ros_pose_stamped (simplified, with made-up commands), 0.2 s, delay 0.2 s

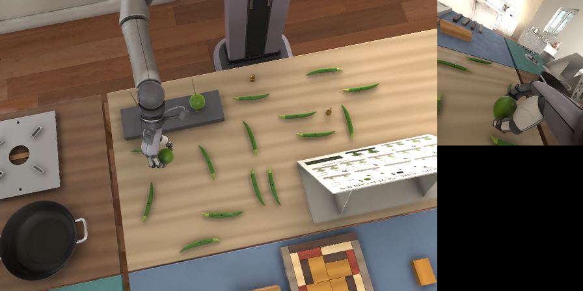R 579 -443 102, 18 23 -96, 79 -61 0, 37, tips 13 12 104, 20 60 105, 6 61 105, -8 35 48. Base. Camera 902 -316 1109, -31 3 -95, 19 98 -3
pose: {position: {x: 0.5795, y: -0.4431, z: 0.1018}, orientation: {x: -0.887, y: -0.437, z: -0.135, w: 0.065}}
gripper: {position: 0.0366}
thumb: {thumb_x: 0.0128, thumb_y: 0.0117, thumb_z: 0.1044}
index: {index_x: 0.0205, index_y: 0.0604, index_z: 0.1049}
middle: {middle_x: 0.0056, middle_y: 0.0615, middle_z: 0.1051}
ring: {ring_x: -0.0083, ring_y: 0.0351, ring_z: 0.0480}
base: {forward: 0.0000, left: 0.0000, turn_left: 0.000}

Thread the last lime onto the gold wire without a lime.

pose: {position: {x: 0.5107, y: -0.4728, z: 0.1887}, orientation: {x: -0.857, y: -0.494, z: -0.127, w: 0.075}}
gripper: {position: 0.0219}
thumb: {thumb_x: 0.0138, thumb_y: 0.0246, thumb_z: 0.1027}
index: {index_x: 0.0196, index_y: 0.0536, index_z: 0.1034}
middle: {middle_x: 0.0055, middle_y: 0.0553, middle_z: 0.1028}
ring: {ring_x: -0.0083, ring_y: 0.0361, ring_z: 0.0470}
base: {forward: -0.0001, left: -0.0001, turn_left: 0.000}
